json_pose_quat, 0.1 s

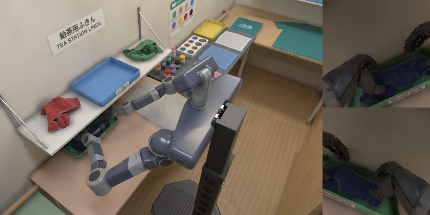R 661 34 67, 35 33 -88, 93 -4 35, 45, tips 15 17 125, 21 77 125, 4 77 125, -13 77 121, -27 80 110. L 666 173 68, 32 -30 -90, -94 4 -35, 69, tips 15 -5 125, 21 -89 125, 4 -89 125, -13 -89 121, -28 -91 108. Base. Camera -219 729 1279, 36 -59 -72, -85 -52 0
{"right": {"position": [0.661, 0.034, 0.067], "rotation": [0.010, 0.678, 0.692, 0.246], "gripper": 0.045, "thumb": [0.015, 0.017, 0.125], "index": [0.021, 0.077, 0.125], "middle": [0.004, 0.077, 0.125], "ring": [-0.013, 0.077, 0.121], "little": [-0.027, 0.080, 0.110]}, "left": {"position": [0.666, 0.173, 0.068], "rotation": [0.019, -0.654, 0.722, -0.225], "gripper": 0.069, "thumb": [0.015, -0.005, 0.125], "index": [0.021, -0.089, 0.125], "middle": [0.004, -0.089, 0.125], "ring": [-0.013, -0.089, 0.121], "little": [-0.028, -0.091, 0.108]}, "base": [0.000, 0.000, 0.000]}

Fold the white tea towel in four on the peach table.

{"right": {"position": [0.654, 0.033, 0.090], "rotation": [0.021, 0.672, 0.694, 0.258], "gripper": 0.044, "ring": [-0.012, 0.077, 0.122]}, "left": {"position": [0.660, 0.172, 0.091], "rotation": [0.033, -0.650, 0.721, -0.237], "middle": [0.004, -0.089, 0.126]}}
